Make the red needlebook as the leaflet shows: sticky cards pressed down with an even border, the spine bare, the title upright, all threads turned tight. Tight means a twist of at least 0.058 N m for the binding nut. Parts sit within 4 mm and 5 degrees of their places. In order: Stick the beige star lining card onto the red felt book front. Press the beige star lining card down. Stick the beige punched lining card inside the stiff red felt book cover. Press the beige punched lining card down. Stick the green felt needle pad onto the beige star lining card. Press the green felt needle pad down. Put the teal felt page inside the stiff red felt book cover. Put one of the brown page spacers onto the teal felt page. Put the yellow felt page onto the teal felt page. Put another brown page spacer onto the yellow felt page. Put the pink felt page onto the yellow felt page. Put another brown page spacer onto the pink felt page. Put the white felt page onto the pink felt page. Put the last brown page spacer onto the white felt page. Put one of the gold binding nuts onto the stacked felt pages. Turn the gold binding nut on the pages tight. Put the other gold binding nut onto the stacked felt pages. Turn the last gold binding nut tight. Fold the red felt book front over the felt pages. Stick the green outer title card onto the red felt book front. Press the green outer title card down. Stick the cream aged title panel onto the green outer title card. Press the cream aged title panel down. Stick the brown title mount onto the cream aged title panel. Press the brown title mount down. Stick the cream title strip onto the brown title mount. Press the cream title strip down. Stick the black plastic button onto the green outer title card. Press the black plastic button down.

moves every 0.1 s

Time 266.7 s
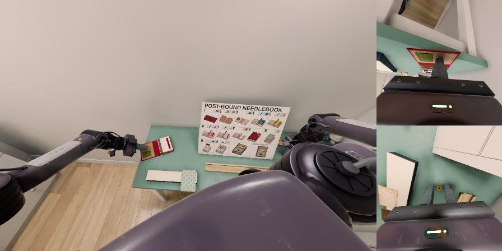C551 R640667332499600500473500596026e623550276 L441665344564574522468500595000e398570262 E471552

hold
R500499498500500499482
hold
hold
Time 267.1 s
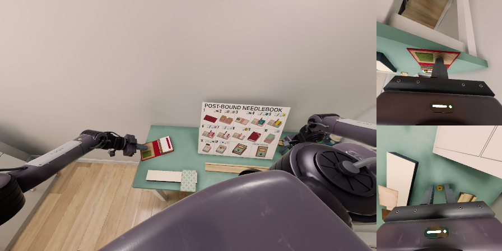C551 R640667332500600500473500596022e623550276 L441665344564574522468500595000e398570262 E471552

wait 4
R499499499500500500495
hold
hold
R500486499
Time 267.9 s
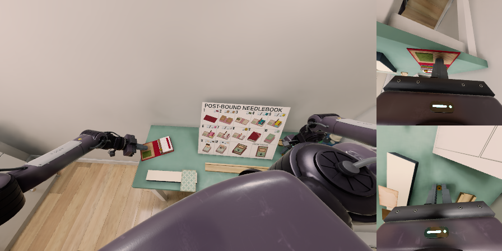C551 R640666331500600500473500596012e623550276 L441665344564574522468500595000e398570262 E471552

R500472497
R498466484
R497467469
R493479454500498500500e499489451
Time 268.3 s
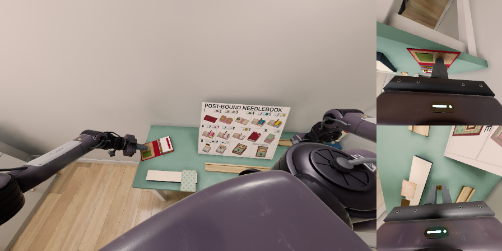C552 R639653322501600500473500596012e624545263 L441665344564574522468500595000e398571262 E471552

R485493447500495501500e495492451
R467500458500488501500
R450500474500481500500
R440499491500477500500
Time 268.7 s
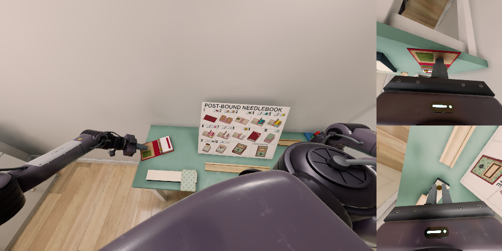C551 R622652307500600500452500588012e621540247 L441665344564574522468500595000e398570263 E471552

R438500499499476500500e502500508
R438500504500476500500
R438500505500476501500
R438500504500476501500
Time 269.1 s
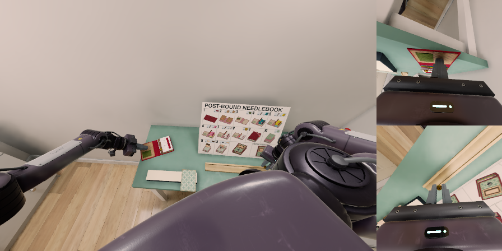C551 R594652310500600500423500564012e622540253 L441665344564574522468500595000e398570263 E471552

R438499504500476500500e504511543
R437499504500476500500e502515551
R438500504500476500500e496515562
R438500505500476500500
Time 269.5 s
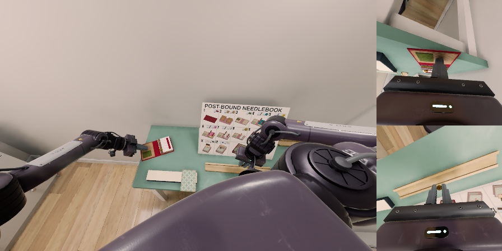C551 R566652312501600500405501531012e623546276 L441665344564574522468500595000e398570263 E471552

R438499504500476501500
R438499505500476501500
R437499504500476500500
R437499504500476500500
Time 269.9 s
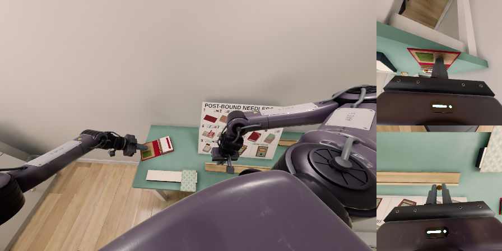C551 R539652315500600500400500494012e609552309 L441665344564574521468500595000e398570262 E471552

R437499504499476500500e437507562
R437499505500476501500
R438499506500476501500
R439500509500479500500
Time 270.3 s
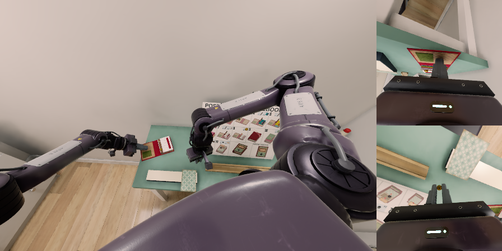C552 R512652318500600500409500459012e581555332 L441665344564574521468500595000e398570262 E471552

R440499515500482500500
R442499521500486500500e443498514
R445499527500490501500
R448499533501493501500
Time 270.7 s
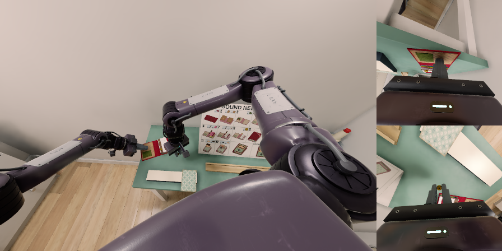C552 R487652329500600500419500442012e556555339 L442665344564574521468500595000e399570262 E471552

R452500537
R454500539
R455500540500500500500e453499493
R459504537e451501490
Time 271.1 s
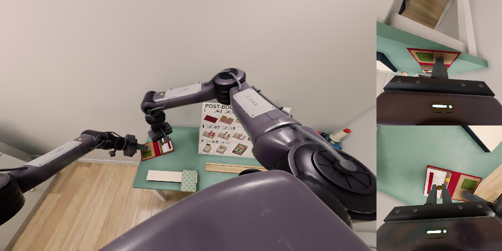C552 R466653347501600499420500440012e536556338 L442666343564574521468500595000e399571262 E471552

R466508531e457505487
R481513518e472508489
R495515507
R502511501
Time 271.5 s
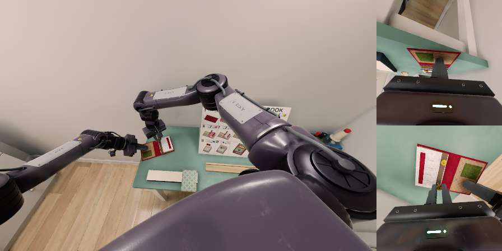C552 R459657354501600500420500440012e523558334 L442665343564574521468500595000e399570262 E471552

hold
hold
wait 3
R502500499
R503500499
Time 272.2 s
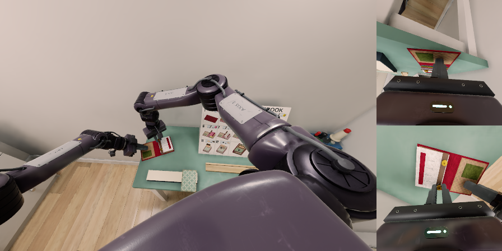C552 R459658354500600500420500440012e523559334 L442665343564574522468500595000e399570262 E471552

hold
hold
hold
R502501500
R502503500
